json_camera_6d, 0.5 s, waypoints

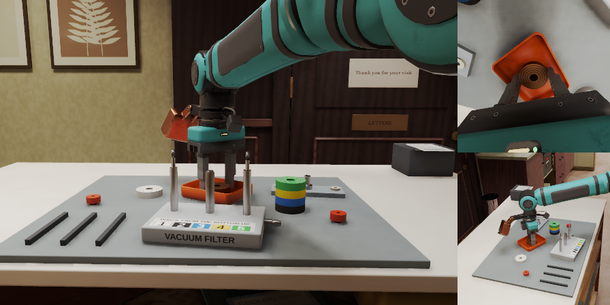R -24 66 762, 0 99 17, -79 10 -60, 53. Base. Camera 231, 0 -99 -17
{"arm": {"position": [-0.024, 0.066, 0.762], "rotation": [0.608, 0.134, -0.783, -0.794, 0.101, -0.600], "gripper": 0.053}, "base": [0.000, 0.000, 0.000]}

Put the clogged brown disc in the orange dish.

{"arm": {"position": [-0.024, 0.071, 0.763], "rotation": [0.608, 0.134, -0.783, -0.794, 0.101, -0.600], "gripper": 0.068}, "base": [0.000, 0.000, 0.000]}
